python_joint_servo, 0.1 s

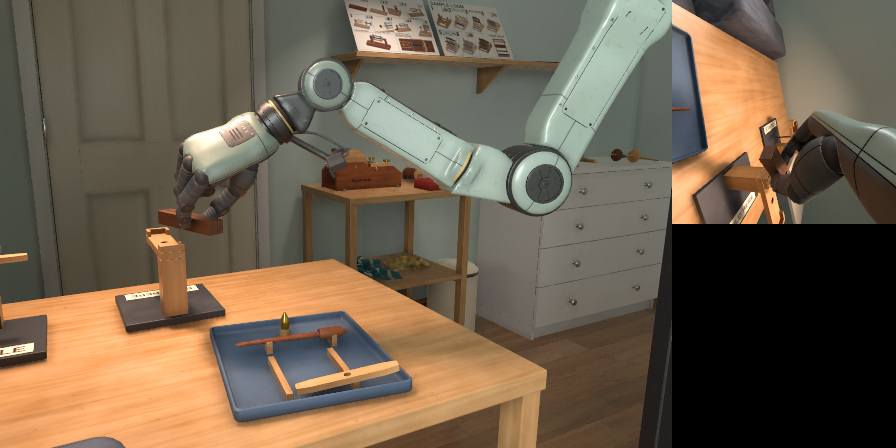R joints -2 21 99 1 -66 -51, 760 8 974, 44 -44 -78, 75 65 6, 9, tips 20 36 148, 22 73 150, 8 54 76, -14 51 67. Torso joints 671. Base. Camera 641 797 1124, -10 -97 -20, -99 10 0
arm.servo_j([-0.032, 0.367, 1.729, 0.020, -1.154, -0.891])
arm.gripper.move(0.009)
arm.move_thumb(0.020, 0.036, 0.148)
arm.move_index(0.022, 0.073, 0.150)
arm.move_middle(0.008, 0.054, 0.076)
arm.move_ring(-0.014, 0.051, 0.067)
torso.move(0.671)
base.move(0.000, 0.000, 0.000)

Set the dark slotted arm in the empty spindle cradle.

arm.servo_j([-0.036, 0.469, 1.579, -0.186, -1.132, -0.653])
arm.gripper.move(0.000)
arm.move_thumb(0.021, 0.053, 0.143)
arm.move_index(0.024, 0.057, 0.145)
